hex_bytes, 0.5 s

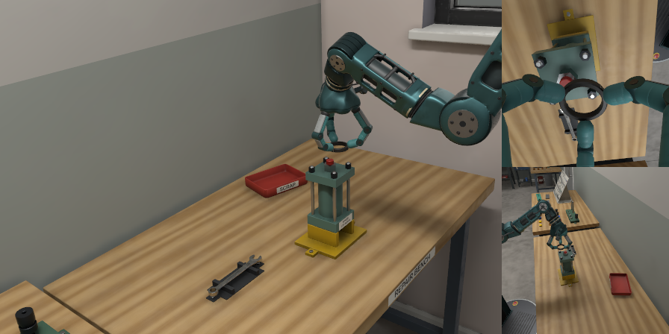R 167 474 1146, 1 100 0, 17 0 -99, 42, tips 0 -31 137, 25 14 136, -25 14 137. Base. Camera 729, -3 41 91, 100 7 0

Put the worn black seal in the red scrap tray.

69C3298847F77F7408CFD800800800800800800800800800800800800
